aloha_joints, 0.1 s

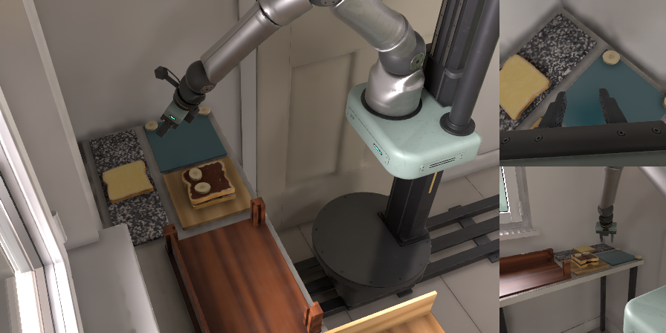R joints -13 40 -26 104 -10 14 48, 638 -137 100, 39 -35 -85, -68 -74 -1, 48. Torso joints 477. Base. Camera 840 1005 1118, -25 -65 -72, -93 36 -1
[-0.231, 0.700, -0.457, 1.813, -0.179, 0.239, 0.846, 0.44, 0.477, 0.000, 0.000, 0.000]

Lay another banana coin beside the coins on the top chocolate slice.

[-0.188, 0.768, -0.485, 1.727, -0.143, 0.298, 0.907, 0.44, 0.477, 0.000, 0.000, 0.000]
